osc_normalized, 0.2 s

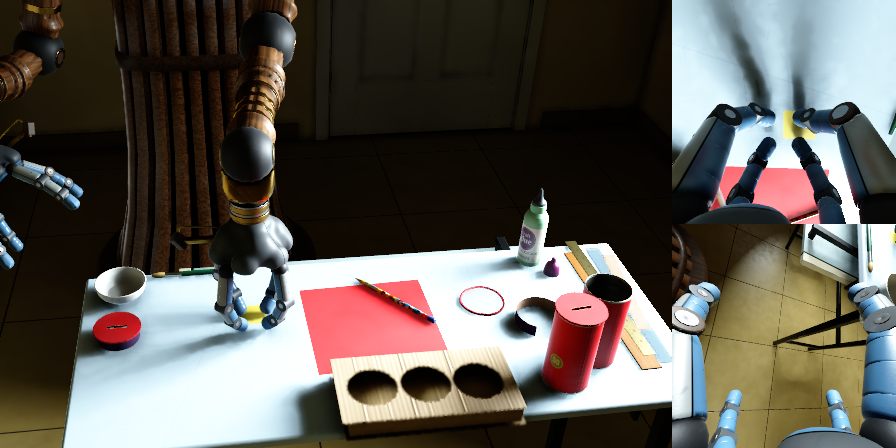R 516 -296 6, 25 63 -74, 88 -47 -10, 195, tips 0 -110 179, 109 0 179, 0 109 179, -109 0 179. L 841 81 21, 7 0 -100, -71 -70 -5, 38, tips 0 29 179, 29 0 179, 0 -29 179, -29 0 179. Camera 1900 33 904, -82 14 -56, 15 99 3

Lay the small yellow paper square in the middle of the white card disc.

[-0.004, 0.000, 0.003, 0.000, 0.000, 0.000, -1.00, 0.000, 0.000, 0.000, 0.000, 0.000, 0.000, 0.000, 0.000, 0.000, 0.000, 0.000, 0.000, 0.001, -0.001, -0.041, 0.000, 0.000, 0.000, 0.60, 0.000, 0.000, 0.000, 0.000, 0.000, 0.000, 0.000, 0.000, 0.000, 0.000, 0.000, 0.000]
